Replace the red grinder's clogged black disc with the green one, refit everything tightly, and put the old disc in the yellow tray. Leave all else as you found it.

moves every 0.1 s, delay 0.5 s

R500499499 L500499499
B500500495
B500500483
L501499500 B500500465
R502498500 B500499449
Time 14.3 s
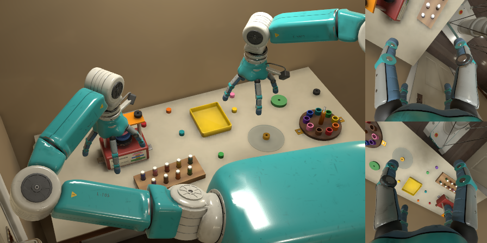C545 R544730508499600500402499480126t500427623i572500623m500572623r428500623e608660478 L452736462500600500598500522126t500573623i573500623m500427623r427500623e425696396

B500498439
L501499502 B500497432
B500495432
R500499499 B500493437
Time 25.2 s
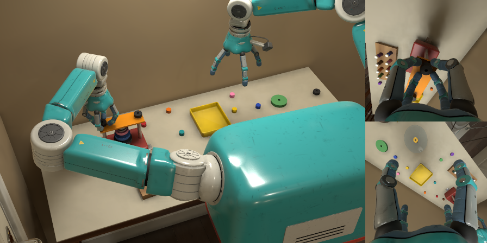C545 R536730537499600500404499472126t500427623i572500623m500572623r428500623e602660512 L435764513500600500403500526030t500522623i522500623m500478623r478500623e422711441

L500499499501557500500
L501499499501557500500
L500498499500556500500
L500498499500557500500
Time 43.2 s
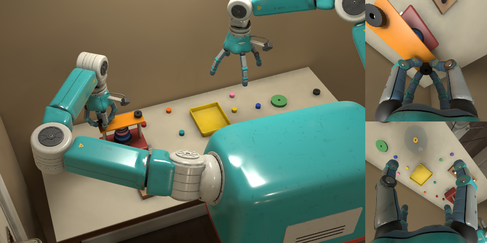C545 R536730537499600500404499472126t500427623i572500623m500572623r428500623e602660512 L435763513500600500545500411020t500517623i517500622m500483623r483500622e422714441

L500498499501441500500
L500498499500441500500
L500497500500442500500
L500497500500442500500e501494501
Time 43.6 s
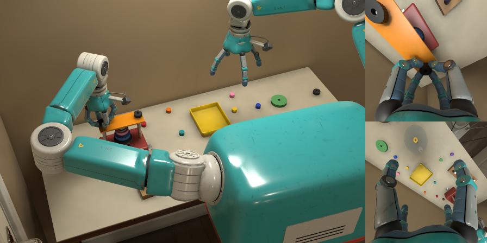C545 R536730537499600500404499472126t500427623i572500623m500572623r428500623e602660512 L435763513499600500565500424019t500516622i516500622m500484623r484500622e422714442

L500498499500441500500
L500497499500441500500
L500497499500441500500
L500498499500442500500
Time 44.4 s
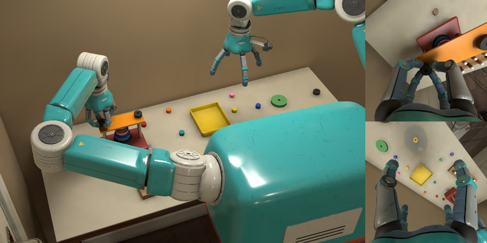C545 R536730537499600500404499472126t500427623i572500623m500572623r428500623e602660512 L435763513500600500563500577019t500516622i516500622m500484622r484500622e422712441

L501498499500441500500
L501497499500442500500
L501498499499441500500
L501498499499441500500e501495502
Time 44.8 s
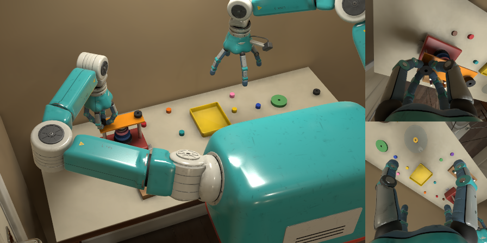C545 R536730537499600500404499472126t500427623i572500623m500572623r428500623e602660512 L435763513500600500482500598019t500516622i516500622m500484623r484500622e422712441

L501497499500441500500
L501497499500441500500
L501497499500441500500
L501496499500441500500
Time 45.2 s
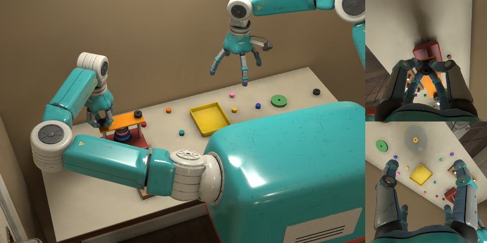C545 R536730537499600500404499472126t500427623i572500623m500572623r428500623e602660512 L435763513500600500408499539019t500516622i516500622m500484622r484500622e422712441

L501495499500446500500
L500496499500465500500
hold
hold
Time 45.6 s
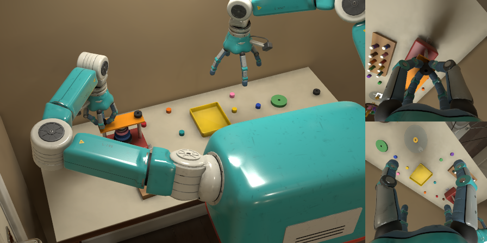C545 R536730537499600500404499472126t500427623i572500623m500572623r428500623e602660512 L435763513499600500407499464019t500516623i516500622m500484622r484500622e422710441

hold
L501496499
L500492499
L497487497500506499500
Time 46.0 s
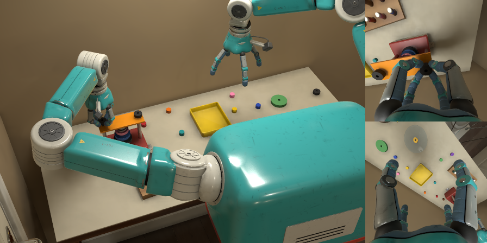C545 R536730537499600500404499472126t500427623i572500623m500572623r428500623e602660512 L435762513499600500446500416019t500516622i516500622m500484622r484500622e422710441

L492486493500514499500
L481495484501531500500
L472508476501546500500
L470521475500554500500
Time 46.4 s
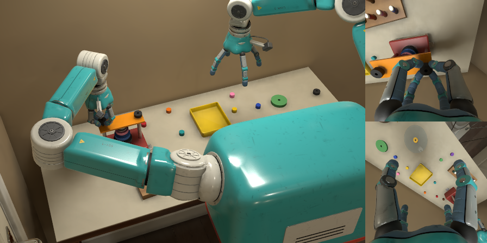C545 R536730537499600500404499472126t500427623i572500623m500572623r428500623e602660512 L435761513499600500445500416019t500516622i516500622m500484622r484500622e422709441

L473531477500557501500
L477539481501558501500
L482543485501558500500e499505491
L486546488500559500500
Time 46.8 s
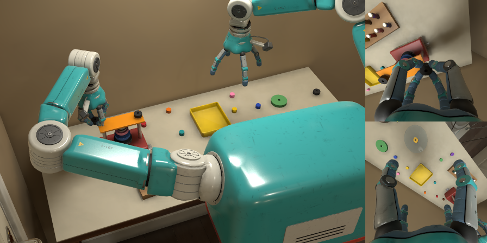C545 R536730537499600500404499472126t500427623i572500623m500572623r428500623e602660512 L427760506500600500415500447019t500516622i516500622m500484622r484500622e422708434

L490546492501558500500
L494545494501557500500
L496540496501554501500
L498530498501540501500
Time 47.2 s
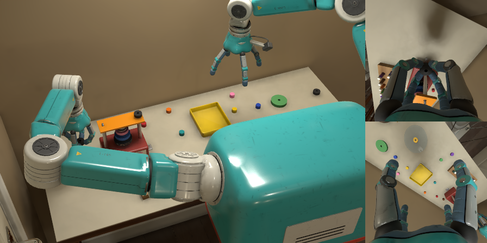C545 R536730537499600500404499472126t500427623i572500623m500572623r428500623e602660512 L417776498500600500404500529019t500516622i516500622m500484622r484500622e421709427

L500520499500525500500
L501512500500512500500
L500507499
L500503499
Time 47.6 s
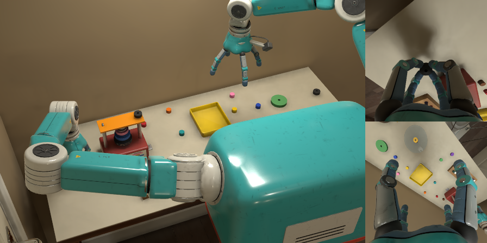C545 R536730537499600500404499472126t500427623i572500623m500572623r428500623e602660512 L413796495500600500457500590019t500516622i516500622m500484622r484500622e420716428

L501501500
L501500500
hold
hold
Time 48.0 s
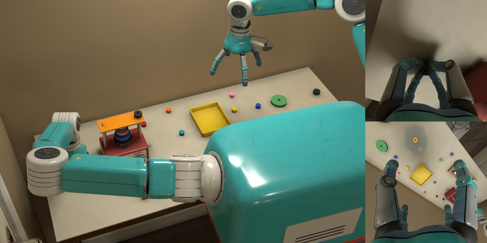C545 R536730537499600500404499472126t500427623i572500623m500572623r428500623e602660512 L413803495500600500480500598019t500516622i516500622m500484622r484500622e420720429

Lt500492496i490500495m500511495r510500495
Lt500501500i499500500m500501500r501500500
Lt500502500i501500500m500499500r499500500
Lt500503500i502500500m500498500r498500500
Lt500503500i503500500m500497500r497500500
L500499499t500503500i503500500m500497500r497500500
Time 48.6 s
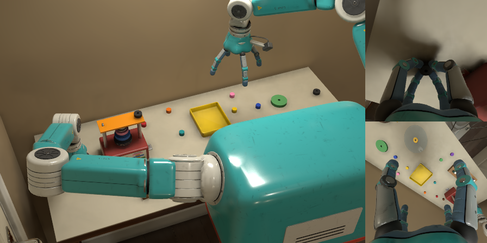C545 R536730537499600500404499472126t500427623i572500623m500572623r428500623e602660512 L413803495500600500479500598019t500516623i516500622m500483623r484500622e420720430

Lm500497500
L500497500t500502500r498500500
L500495500i502500500m500498500r498500500
L500491500
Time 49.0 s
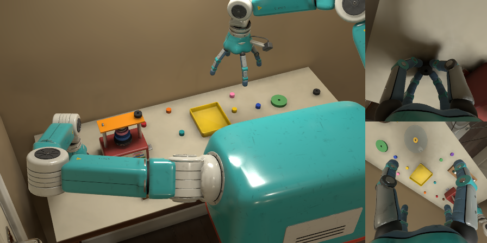C545 R536730537499600500404499472126t500427623i572500623m500572623r428500623e602660512 L413804495500600500479500598025t500519623i519500622m500481623r481500622e420720430

L500483499500502500500t500501500i502500500
L501475499500506500500i501500501m500499500
L502464500500520500500r499500500
L504455501500536500500
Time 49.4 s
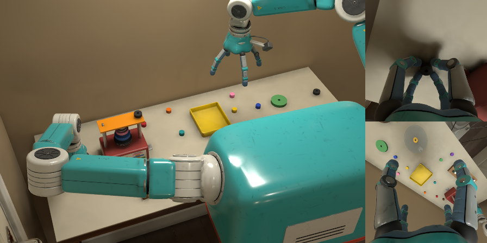C545 R536730537499600500404499472126t500427623i572500623m500572623r428500623e602660512 L413803495500600500479500598030t500522623i521500622m500478623r479500623e420720429

L507451503501548500500
L510452505501554500500
L514453507500557500500
L518455510500558500500e502489507
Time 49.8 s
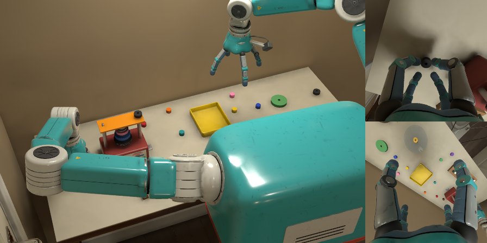C545 R536730537499600500404499472126t500427623i572500623m500572623r428500623e602660512 L413793495500600500493500600032t500523623i523500623m500477623r478500623e420715427

L524459513500559500500
L528462515500559500500
L533469517500558500500
L536475519501558500500
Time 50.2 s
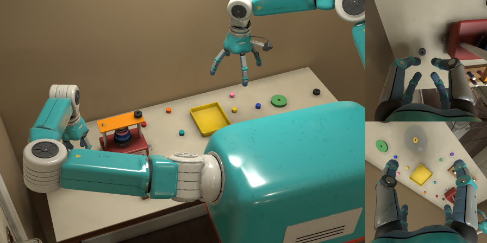C545 R536730537499600500404499472126t500427623i572500623m500572623r428500623e602660512 L418772498500600500564500577033t500523623i523500623m500477623r477500623e421709426

L539482521501558500500
L540489522500557500500
L541496523500557500500
L541503523500557500500e508508536
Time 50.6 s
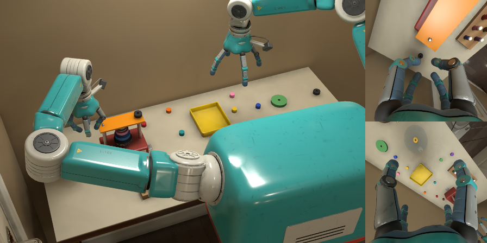C545 R536730537499600500404499472126t500427623i572500623m500572623r428500623e602660512 L430757505500600500600500500033t500523623i523500623m500477623r477500623e421707433

L538512520501554500500
L532518517501547500500t500503500i503500500m500497500r497500500
L520520510500532500500
L509518504500517500500i502500500m500498500
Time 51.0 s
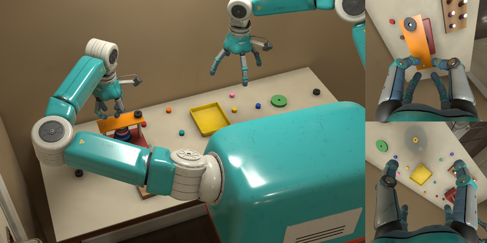C545 R536730537499600500404499472126t500427623i572500623m500572623r428500623e602660512 L447752515500600500565500424033t500523623i523500623m500477623r477500623e423711448

L502513500
L500508499t500497500i495500500m500504500r503500500
L500504499t500490500m500505500r510500500
L501502499i495500500
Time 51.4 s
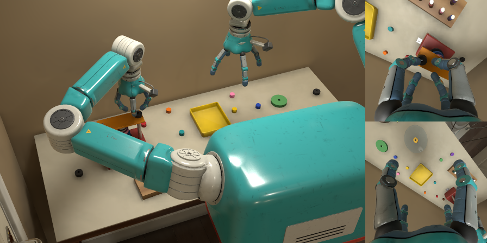C545 R536730537499600500404499472126t500427623i572500623m500572623r428500623e602660512 L460759522500600500502500400036t500525623i525500623m500475623r475500623e427716459

Lt500496500i494500500m500505500r504500500
L500499499i495500500m500505500r503500500
Li498500500m500503500r501500500
Lt500494498i492500496m500507497r508500497
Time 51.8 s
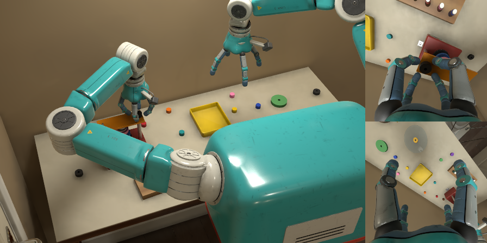C545 R536730537499600500404499472126t500427623i572500623m500572623r428500623e602660512 L461764523500600500497500400032t500522623i523500623m500477623r477500623e427718460

Lt500489495i486500492m500512493r514500493
Lt500488495i485500492m500514492r516500492
Lt500490495i485500492
Lr514500493
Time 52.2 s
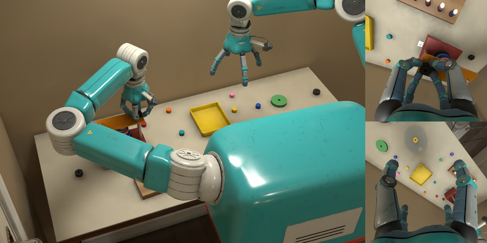C545 R536730537499600500404499472126t500427623i572500623m500572623r428500623e602660512 L461764523500600500497500400022t500518623i518500623m500482623r483500623e426718459

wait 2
L500498500500476500500t500488493i482500490m500516491r518500490
L500498500500452500500t500487493i481500489m500517490r519500489
L500497500500442500500t500486492i479500488m500519489r520500488
L500497500500442500500t500483490i475500485m500523487r524500485
L500497500500441500500t500480488i472500482m500526484r527500482
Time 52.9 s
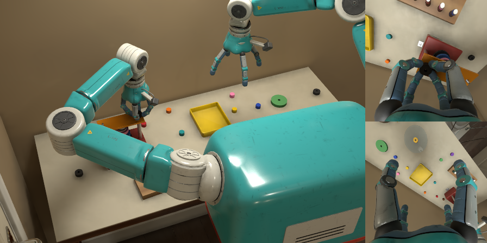C545 R536730537499600500404499472126t500427623i572500623m500572623r428500623e602660512 L461764523500600500498500400019t500516622i517500622m500483622r484500622e426718459

L500497500500441500500t500479487i471500480m500527482r529500480
L500497500500441500500r528500480
L500497500500441500500t500480487i472500481m500526483e499495499
L500497500500441500500t500480488i473500482m500525484r527500481
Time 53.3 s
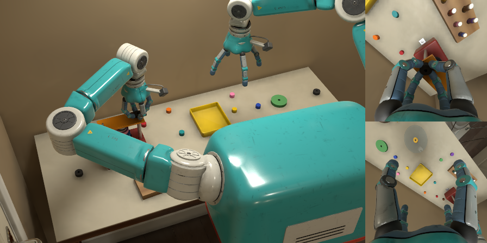C545 R536730537499600500404499472126t500427623i572500623m500572623r428500623e602660512 L461764523500600500568500427019t500516622i517500622m500484621r485500622e427718460

L500497500500441501500
L500497500500442501500
L500497499500441500500
L500497499500441500500
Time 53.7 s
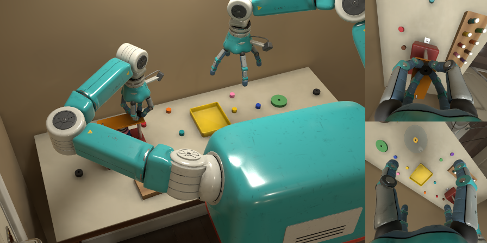C545 R536730537499600500404499472126t500427623i572500623m500572623r428500623e602660512 L461764523501600500600499506018t500515622i516500622m500484621r485500622e427717459

L500497499500441500500t500483490i477499486m500521487r524499485
L500497499499442500500t500489495i486499493m500513494r515499492
L500497499499441500500t500491496i488499495m500510496r513499494
L500498499499441501500t500492496i490499495m500509496r512499494
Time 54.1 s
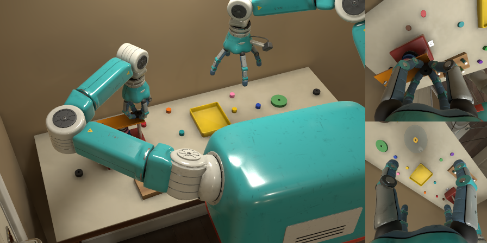C545 R536730537499600500404499472126t500427623i572500623m500572623r428500623e602660512 L461764523500600500560500580018t500515622i516500622m500484622r485500622e426717459

L500498499500441501500t500493497i491499496m500508497r510499495e500495499
L500498498500441500500t500494497i493499496m500506497r508499496
L500498498500442500500t500495498i494499497m500505498r507499497
L500498499499441500500t500496498i495499498m500504498r506499497
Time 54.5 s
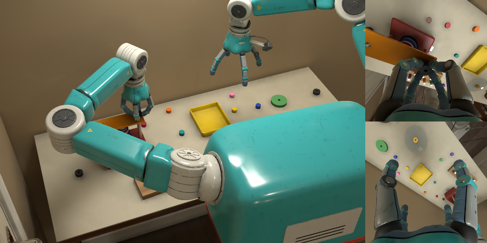C545 R536730537499600500404499472126t500427623i572500623m500572623r428500623e602660512 L461764523501600500477500597019t500516622i517500622m500483622r484500622e427716459

L501498499499441500500i496499498m500504498r505499497
L501498499500441500500t500499499i498500499m500502499r502500499
L501498499500449500500t500501500i501500500m500499500r499500500
L501498499500489500500t500502500i502500500m500498500r498500500
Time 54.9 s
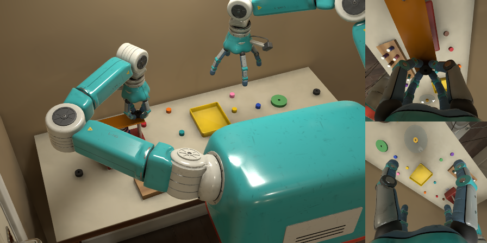C545 R536730537499600500404499472126t500427623i572500623m500572623r428500623e602659512 L461764523500600501410500545020t500516623i517500622m500482623r484500623e427715459

L501498499500532500500t500503500i503500500m500497500r497500500
L500499499500553500500t500503500i503500500m500496500r496500500e500498499
L500499499500557500500m500498500
L500498499501557499500t500503500m500498500r497500500
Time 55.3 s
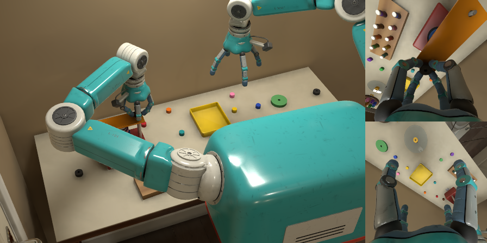C545 R536730537499600500404499472126t500427623i572500623m500572623r428500623e602659512 L461764523500600500408500461023t500518623i519500623m500482623r482500623e427714459

L500498499501556499500i501500500
L500499499501557500500i501500500
L501499500501557501500i501500500
L501499499500556501500
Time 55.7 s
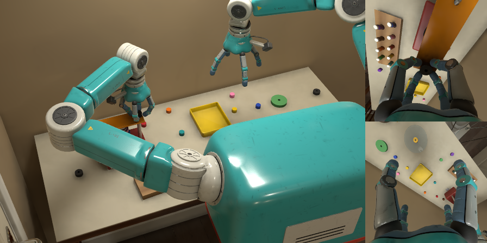C545 R536730537500600500404499472126t500427623i572500623m500572623r428500623e602660512 L461764523500600500403500526029t500521623i521500623m500479623r479500623e427714459

L500498499500557500500
L500498499500557500500
L500499499501557500500
L500499499501557500500e500500500
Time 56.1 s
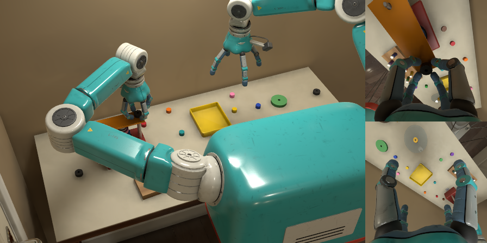C545 R536730537499600500404499472126t500427623i572500623m500572623r428500623e602660512 L461764523500600500455500589032t500523623i522500623m500478623r478500623e427715459

L500498499500557500500
L501498499500557500500
L500499499500556500500
L500499500501557500500
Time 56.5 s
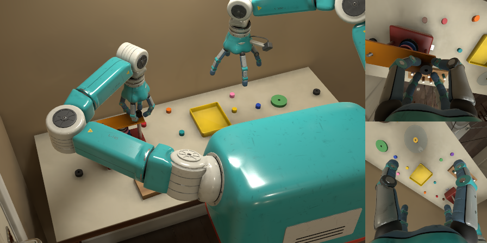C545 R536730537499600500404499472126t500427623i572500623m500572623r428500623e602660512 L461764523500600500537500593032t500523623i523500623m500478623r478500623e427717459

L500499499501557500500
L500499499500557500500e500498501
L500498499500557500500
L500498500500557500500
